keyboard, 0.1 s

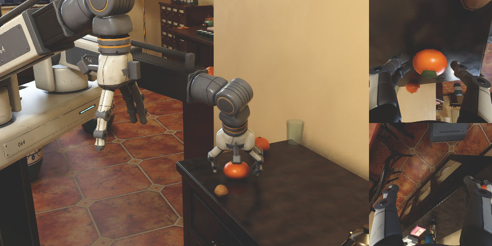R -130 294 811, 0 100 0, 37 0 93, 126, tips 0 -75 146, 12 74 147, -12 74 147. L 121 497 1048, 8 91 42, -99 3 12, 82, tips 0 50 146, 12 -49 147, -12 -49 147. Camera 522, -1 33 94, 100 2 0

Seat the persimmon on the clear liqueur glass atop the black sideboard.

L> x7 thumb 0 -6 0 index 0 5 0 middle 0 5 0
